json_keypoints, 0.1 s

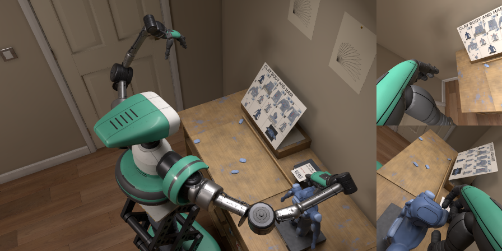R 415 -537 338, -5 0 -100, 37 93 -1, 29, tips 15 17 107, 16 77 107, 6 45 69, -10 41 61, -22 40 56. L 431 306 629, 0 0 -100, -100 0 0, 96, tips 15 12 123, 21 -106 124, 4 -106 125, -13 -107 122, -28 -104 102. Base. Camera -402 -818 1633, 41 54 -74, 73 -67 -9
{"right": {"points": [420.0, -537.0, 457.6, 405.7, -559.3, 338.0, 423.4, -514.2, 337.3], "thumb": [15.1, 17.3, 106.7], "index": [16.0, 77.0, 107.3], "middle": [6.2, 44.6, 68.8], "ring": [-10.2, 41.0, 60.5], "little": [-21.7, 40.1, 55.5]}, "left": {"points": [431.5, 305.7, 748.8, 373.5, 305.6, 628.9, 489.5, 305.7, 628.8], "thumb": [15.0, 12.0, 123.1], "index": [21.1, -105.7, 124.2], "middle": [4.0, -106.2, 125.3], "ring": [-12.5, -106.9, 121.5], "little": [-28.1, -104.4, 102.2]}, "base": [0.0, 0.0, 0.000]}

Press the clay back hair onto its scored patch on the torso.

{"right": {"points": [420.2, -537.0, 462.2, 405.7, -559.8, 342.7, 423.8, -513.8, 342.0], "thumb": [16.2, 16.7, 106.7], "index": [15.9, 77.5, 107.2], "middle": [6.2, 44.6, 72.8], "ring": [-10.2, 40.0, 65.5], "little": [-20.9, 38.9, 58.2]}, "left": {"points": [431.3, 305.8, 748.9, 373.3, 305.7, 628.9, 489.3, 305.7, 628.8]}, "base": [-0.2, 0.1, 0.000]}
